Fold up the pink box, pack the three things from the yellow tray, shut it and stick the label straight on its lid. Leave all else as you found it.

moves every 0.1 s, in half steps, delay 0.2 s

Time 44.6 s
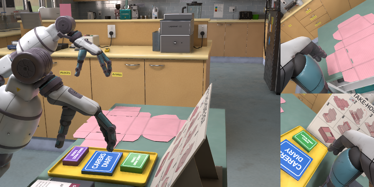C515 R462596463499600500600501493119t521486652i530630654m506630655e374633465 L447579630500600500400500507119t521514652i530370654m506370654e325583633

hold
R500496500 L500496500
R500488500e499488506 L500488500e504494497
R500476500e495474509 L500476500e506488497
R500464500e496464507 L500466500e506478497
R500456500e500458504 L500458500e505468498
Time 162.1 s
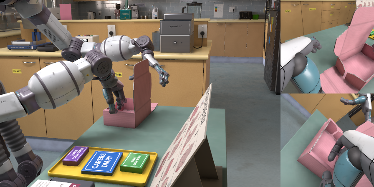C515 R479611573520598494532500595016t524533633i526584635m508555593e369587502 L510597651461580454424500565119t521542632i530342632m506342633e407565734

Lt500481516i493520516m501586488
Lt499477516i493521515m503587464
Lt501482511i496519510m502556457
Lt501489505
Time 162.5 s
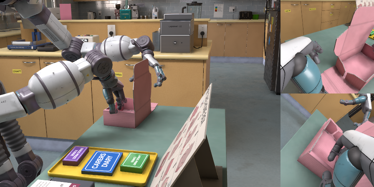C515 R479611573520598494532500595016t524533633i526584635m508555593e369587502 L510598651461580454424500565119t523529644i524356646m506408635e407565733

Lt500495502m501505489
Lm501503493
hold
Rt500497505i499505507m500500505
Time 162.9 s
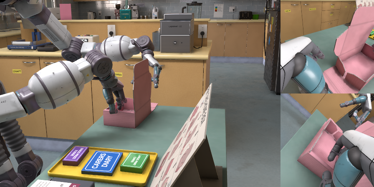C515 R479611573520598494532500595016t524533633i526584635m508555593e369587502 L510598651461580454424500565088t523515652i522370653m508444597e407565733

Rt500485515i499519517m499502524
Rt500470520i501535519m498527550
Rt501461514i505535511m498566554
Rt499468504i503524501m499564536
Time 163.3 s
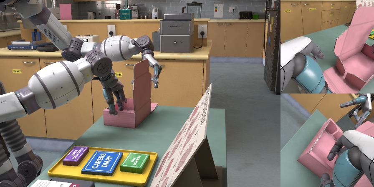C515 R479611573520598494532500595031t524524643i524597648m507554608e369587502 L510598651461580454424500565086t522514652i522370653m509446593e407565733

Rt497482498i504511498m499546512
Rt497493498m500523500
hold
hold
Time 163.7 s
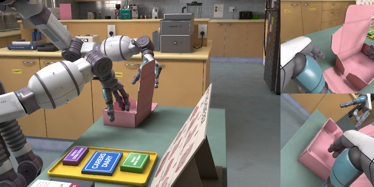C515 R479611573520598494532500595116t523488652i529628654m506621655e369587502 L510598651461580454424500565086t522514652i522370653m509446593e407565733

hold
hold
R499502503t500507501i500495501m500497500 L500500500497506493500t500497501i500502501
R499506503500502500500t500510501i500492501m500495500 L500500500496512484500t500494502i500505502
R496508502t500509501m500495500 L501500502495514483500t500491501i500509502
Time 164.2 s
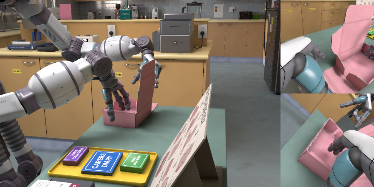C515 R479611573520598494532500595119t521486652i530630654m506630654e369587502 L510598651461580454424500565086t522514652i522370653m509446593e407565733

R496506502t500507500i500495500m500495500 L503498501493512483500t500489501i500510501
R499506503500502500500t500506500i500495500m500495500 L503498501493512483500t499489500i499510500
R499506503t500506500i500495500m500495500 L500500500493514483500t499490500i499510500
R496506502t500507500i500495500m500495500 L501500502495514483500t500490500i500510500
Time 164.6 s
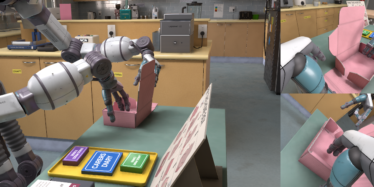C515 R478612574519598493532500595107t522496653i530622655m506625654e368587502 L510597651466582454430510570074t522506654i522378655m509446593e406567732

R496506502500502500500t500507500i500495500m500495500 L501500502495512483500t500490499i500511498
R496508502t500506500i500495500m500495500 L501498502494512485500t500490496i500510493
R497508503t500506500i500495500m500495500 L501500502494514485500t500490490i500506495
R497506503500502500500t500505500i500495500m500495500 L501498502495514483500t500496495i501504493
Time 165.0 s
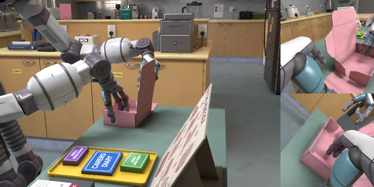C515 R478613574519598493534500594091t522505653i530614655m506619654e367588503 L511597651473584453440523577053t522492654i521393655m509446593e406568731

R499506503t500505500i500495500m500495500 L501500502495514483500t500498495i501502495
R498506501t500504500i500495500m500495500 L501500502493512483500t500499498i500501500
R498506501500502500500t500504500i500495500m500495500 L503500501493512483500t500499497i500500498
R498504501t500504500i500495500m500495500 L501500502495514483500t499499498i500500499
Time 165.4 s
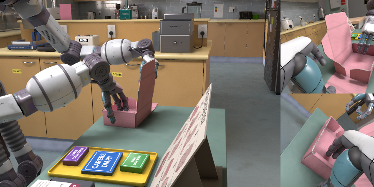C515 R477614575519598493535500594080t522511653i530609655m506613654e366588503 L511597652478585453450532581040t522483646i522401647m509446593e406570729

Ri500495500m500495500 L502498504495514483500t500500499
Rt500503500i500495500m500495500 L503500503495512483500
Rt500503500i500495500m500495500 L503502501494512485500
Rt500503500i500495500m500495500 L500504500494514485500
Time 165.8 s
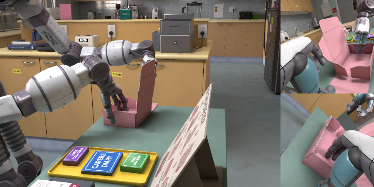C515 R477615575519598493536500593069t522516653i530602655m506606654e365589504 L512597652486585450465543583038t521482644i522402645m509446593e406571727

Rt500503500i500495500m500495500 L501504502495514483500
Rt500503500i500495500m500495500 L501506502495514483500
Rt500503500i500495500m500495500 L502508504493512483500
Rt500503500i500495500m500495500 L501510502493512483500
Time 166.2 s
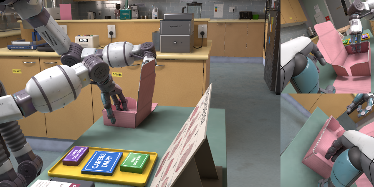C515 R477616575519598493536500593059t522519653i529596655m506600654e365589504 L512597652491585448479550584038t522482644i522401645m509446593e407573725

Rt500503500i500495500m500495500 L503514501495514483500
Rt500503500i500495500m500495500 L503526501496512484500
Rt500504500i500495500m500495500 L501540502497510488500
Rt500504500i500495500m500495500 L500554500498506494500
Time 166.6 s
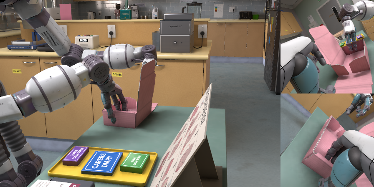C515 R477615575519598493536500593050t522522653i529590655m506594654e365589504 L513600653497583444494556583038t522482644i522401645m509446593e408574722

Rt500504500i500495500m500495500 L502556499499502498500
Rt500504500i500495500m500495500 L500536500
Rt500504500i500495500m500495500 L501512502
Rt500504500i500495500m500495500
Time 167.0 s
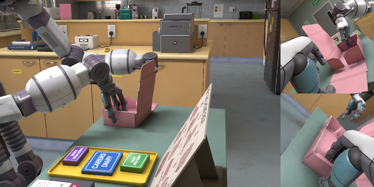C515 R477615575519598493536500593041t522526653i529585655m506589654e365589504 L513608653499582442501558582038t522482644i522401645m509446593e409576718

Rt500504500i500495500m500495500
Rt500504500i500495500m500495500
Rt499504500i500494500m500495500
Rt499504500i500494500m500495500
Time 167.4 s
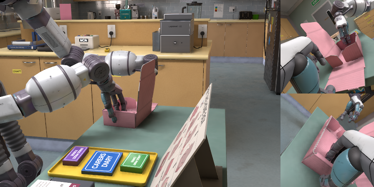C515 R477615575519598493536500593029t522531653i529578655m506582654e365589504 L513612653499582443501557582038t522482644i522401645m509446593e409576718

Rt500504500i500494500m500495500
Rt500505500i500494500m500495500
Rt500505500i500494500m499495500
R500498500t500505500i500495499m499495500 L500498500
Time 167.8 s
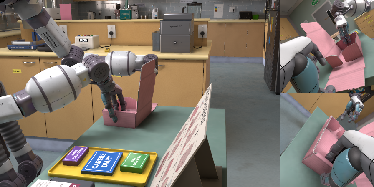C515 R477615575519598493536500593018t521535653i529571655m506576654e365589504 L513612653499582443501557582038t522482644i522401645m509446593e409576718

R502496499t500505500m500495500
Rt500499500i500499499m500495500
Rt500499500m500495500
Rt501509498i500494498m500499499
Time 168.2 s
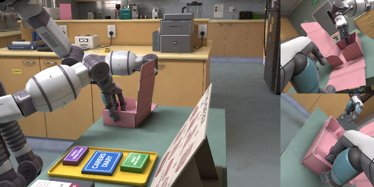C515 R477615575519598493536500593009t521539654i529567655m505570655e365589504 L513611653499582443501557582038t522482644i522401645m509446593e409576718

Rt502519495i500489497m501497498
R500502500t503527491i500485494m501495496 L499502498
R500508500i499484493 L498508496
R499510498504500498500t502524492i499483493m500493497 L498516494
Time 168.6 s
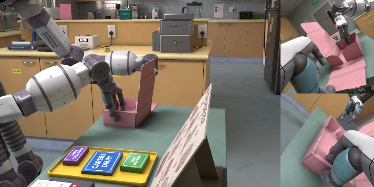C515 R477615575519598493536500593006t522541653i530566655m506567654e365588504 L513611653499582443501557582038t522482644i522401645m509446593e409576718

R496508491515500494500 L500518494500498500500
R494508485524498490500 L500516494
R492510480528498490500 L500514494
R492510482525500492500 L500512494
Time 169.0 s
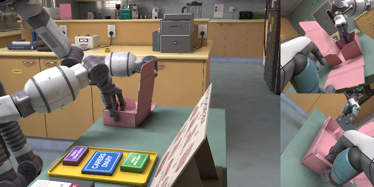C515 R477615575521598497536495593004t522542653i531566655m506567654e362589503 L513614652499582443501557582038t522482644i522401645m509446593e409577717

hold
hold
hold
hold
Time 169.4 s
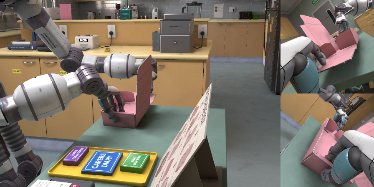C515 R476615572527595513535478591004t522543653i531566655m506568655e354589500 L512616651499582443500557582038t522482644i522401645m509446593e408578716

L494500481e493502503
L487500460499498498500
L482500451
R500508500498500501500 L483498453502500499500t501499497i501502497
